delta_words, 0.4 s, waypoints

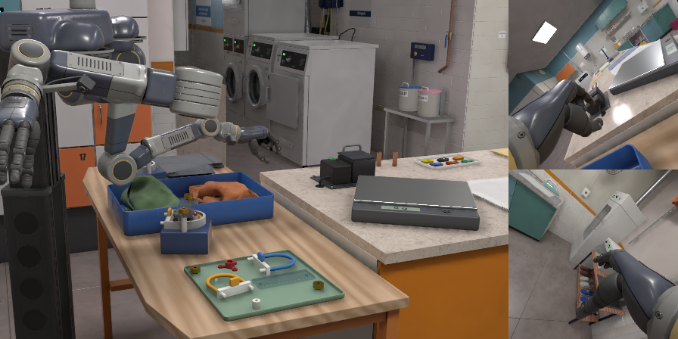R -362 274 970, 0 94 -34, 13 -34 -93, 96, tips 15 -12 123, 21 106 124, 4 106 125, -13 107 122, -28 104 102. L 60 488 2012, 53 81 26, -77 58 -25, 17, tips 15 -25 124, 15 -70 126, 7 -44 74, -10 -40 66, -22 -39 59. Base. Camera 699, 0 26 97, 100 -1 0

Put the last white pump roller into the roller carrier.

R right 0 L right 44 down 1 near 145 tipnear 6 cw 11 tipright 2 close 1t500500500i500500500m500500500r500500500l500500500 B500500500
